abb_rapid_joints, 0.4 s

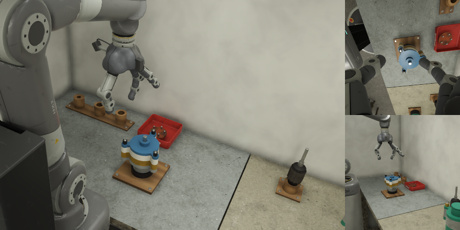R joints -4 -15 -1 122 -26 87 -11, 381 20 271, 0 0 -100, 98 -19 0, 70, tips 0 -48 176, 30 125 157, 0 46 178, -30 124 157. Torso joints 655. Camera -376 -415 853, 77 28 -58, 41 -90 11
MoveAbsJ [-4.5,-15.4,-0.8,122.4,-25.5,87.1,-10.7], vmax, fine, tool0;
g_MoveTo 70.1;
Set_thumb [0.0,-47.6,176.0];
Set_index [30.3,124.6,156.9];
Set_middle [0.0,45.7,177.9];
Set_ring [-30.3,124.1,157.2];
Set_torso [655.1];

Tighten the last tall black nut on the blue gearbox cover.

Stop;
